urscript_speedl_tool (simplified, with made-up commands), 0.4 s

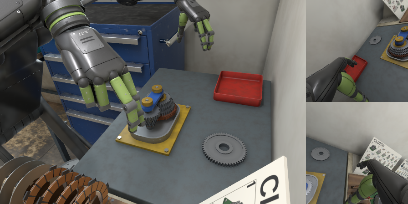R -84 218 303, 0 100 0, 67 0 -74, 96, tips 15 -12 123, 23 106 124, 6 106 125, -10 40 66, -21 39 60. L 109 257 693, -1 100 -3, -65 2 76, 96, tips 15 12 123, 23 -106 124, 6 -106 125, -10 -40 66, -22 -39 60. Base. Camera 410, -5 57 82, 100 8 0

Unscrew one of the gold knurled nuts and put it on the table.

right: speedl(in_tool([-0.001, 0.001, 0.000, 0.00, 0.00, 0.00]), a=5)
right: rq_move(0)
right: set_thumb([0.000, 0.000, 0.000])
right: set_index([0.000, 0.000, 0.000])
right: set_middle([0.000, 0.000, 0.000])
right: set_ring([0.000, 0.000, 0.000])
right: set_little([0.000, 0.000, 0.000])
left: speedl(in_tool([0.139, -0.089, -0.026, 0.10, 0.10, 0.16]), a=5)
left: rq_move(0)
left: set_thumb([0.000, 0.000, 0.000])
left: set_index([0.000, 0.000, 0.000])
left: set_middle([0.000, 0.000, 0.000])
left: set_ring([0.000, 0.000, 0.000])
left: set_little([0.000, 0.000, 0.000])
set_base([0.000, 0.000, 0.000])
